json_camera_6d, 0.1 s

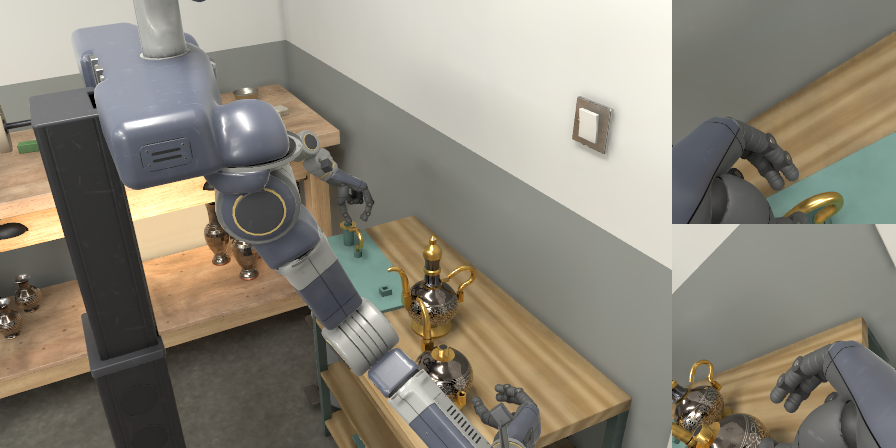R 262 296 1136, -35 -19 92, 92 -22 31, 30, tips 15 24 125, 24 69 126, 6 69 125, -10 40 66, -22 39 60. L 53 -18 1750, 12 95 30, -94 20 -26, 26, tips 15 -26 125, 24 -67 126, 6 -67 125, -10 -40 66, -22 -39 60. Base. Camera 969, -6 -87 -49
{"right": {"position": [0.262, 0.296, 1.136], "rotation": [-0.145, -0.956, -0.256, 0.925, -0.223, 0.309], "gripper": 0.030, "thumb": [0.015, 0.024, 0.125], "index": [0.024, 0.069, 0.126], "middle": [0.006, 0.069, 0.125], "ring": [-0.010, 0.040, 0.066], "little": [-0.022, 0.039, 0.060]}, "left": {"position": [0.053, -0.018, 1.750], "rotation": [0.305, 0.247, -0.920, -0.944, 0.204, -0.258], "gripper": 0.026, "thumb": [0.015, -0.026, 0.125], "index": [0.024, -0.067, 0.126], "middle": [0.006, -0.067, 0.125], "ring": [-0.010, -0.040, 0.066], "little": [-0.022, -0.039, 0.060]}, "base": [0.000, 0.000, 0.000]}

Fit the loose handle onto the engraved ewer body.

{"right": {"position": [0.262, 0.296, 1.136], "rotation": [-0.145, -0.956, -0.257, 0.925, -0.223, 0.309], "gripper": 0.030, "thumb": [0.015, 0.024, 0.125], "index": [0.024, 0.069, 0.126], "middle": [0.006, 0.069, 0.125], "ring": [-0.010, 0.040, 0.066], "little": [-0.021, 0.039, 0.060]}, "left": {"position": [0.054, -0.019, 1.749], "rotation": [0.305, 0.247, -0.920, -0.944, 0.204, -0.259], "gripper": 0.026, "thumb": [0.015, -0.026, 0.125], "index": [0.023, -0.067, 0.126], "middle": [0.006, -0.067, 0.125], "ring": [-0.010, -0.040, 0.066], "little": [-0.021, -0.039, 0.060]}, "base": [0.000, 0.000, 0.000]}
